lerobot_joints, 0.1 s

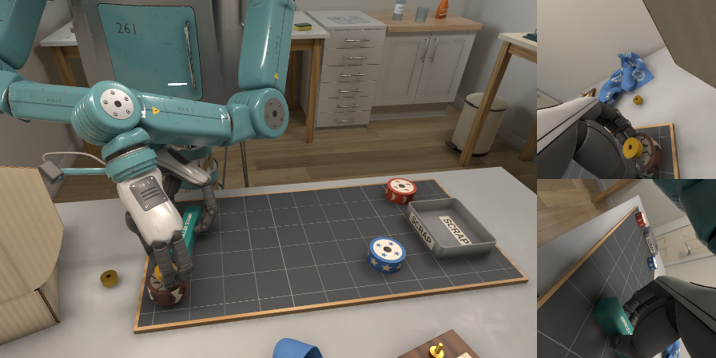R joints 58 6 -87 93 32 -49 -10, 404 143 31, 44 4 -90, -8 100 1, 21, tips 14 28 124, 21 64 125, 3 64 124. L joints 38 3 -36 90 -18 -110 78, 528 152 63, 1 0 -100, -60 -80 0, 30, tips 14 -24 124, 25 -69 125, 7 -69 125. Torso joints 317. Base. Camera 837 342 451, -81 -11 -58, -14 99 1
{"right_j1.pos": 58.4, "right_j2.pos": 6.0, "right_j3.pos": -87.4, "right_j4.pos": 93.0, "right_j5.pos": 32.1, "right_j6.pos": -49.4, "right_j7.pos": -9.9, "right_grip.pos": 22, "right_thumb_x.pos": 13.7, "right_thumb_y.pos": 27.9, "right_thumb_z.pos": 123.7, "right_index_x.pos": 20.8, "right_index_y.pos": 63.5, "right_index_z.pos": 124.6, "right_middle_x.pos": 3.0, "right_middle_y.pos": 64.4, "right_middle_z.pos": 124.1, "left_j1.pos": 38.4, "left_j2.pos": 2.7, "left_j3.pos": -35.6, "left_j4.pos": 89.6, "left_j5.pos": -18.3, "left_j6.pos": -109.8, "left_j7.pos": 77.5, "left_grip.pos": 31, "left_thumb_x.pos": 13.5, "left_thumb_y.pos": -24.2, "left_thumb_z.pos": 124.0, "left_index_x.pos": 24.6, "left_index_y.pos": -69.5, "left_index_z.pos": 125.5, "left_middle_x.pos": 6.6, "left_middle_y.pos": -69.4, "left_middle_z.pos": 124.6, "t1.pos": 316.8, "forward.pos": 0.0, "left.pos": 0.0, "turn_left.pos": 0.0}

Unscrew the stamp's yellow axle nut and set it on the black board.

{"right_j1.pos": 57.9, "right_j2.pos": 5.7, "right_j3.pos": -88.2, "right_j4.pos": 90.8, "right_j5.pos": 32.8, "right_j6.pos": -48.2, "right_j7.pos": -10.8, "right_grip.pos": 7, "right_thumb_x.pos": 21.3, "right_thumb_y.pos": 70.7, "right_thumb_z.pos": 101.2, "right_index_x.pos": 20.1, "right_index_y.pos": 35.0, "right_index_z.pos": 111.1, "right_middle_x.pos": 4.2, "right_middle_y.pos": 50.6, "right_middle_z.pos": 118.3, "left_j1.pos": 38.0, "left_j2.pos": 5.4, "left_j3.pos": -36.8, "left_j4.pos": 92.2, "left_j5.pos": -15.0, "left_j6.pos": -107.2, "left_j7.pos": 74.1, "left_grip.pos": 34, "left_thumb_x.pos": 14.0, "left_thumb_y.pos": -22.7, "left_thumb_z.pos": 124.0, "left_index_x.pos": 23.6, "left_index_y.pos": -70.6, "left_index_z.pos": 125.5, "left_middle_x.pos": 6.6, "left_middle_y.pos": -71.1, "left_middle_z.pos": 124.7, "t1.pos": 316.2, "forward.pos": 0.0, "left.pos": 0.0, "turn_left.pos": 0.0}
